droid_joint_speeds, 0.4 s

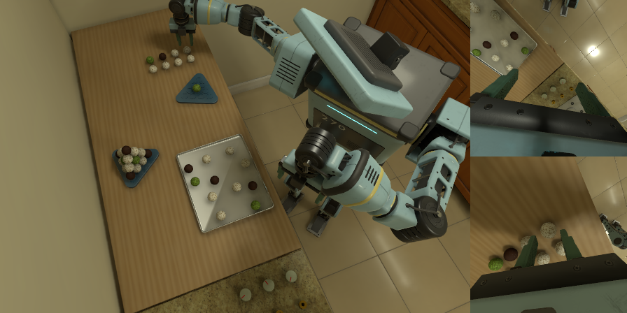R joints -46 59 83 58 72 -95 -100, 20 -839 61, 0 0 -100, -59 80 0, 44. L joints 122 7 -67 85 101 -115 83, 431 -4 325, 0 0 -100, 0 100 0, 110. Torso joints 460. Base. Camera 813 77 1151, -37 -29 -88, -62 79 -1

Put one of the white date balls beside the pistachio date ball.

[0.11, 0.00, -0.18, -0.07, 0.00, 0.11, -0.02, 0.63, 0.00, 0.00, 0.00, 0.00, 0.00, 0.00, 0.00, 0.00, 0.000, 0.000, 0.000, 0.000]
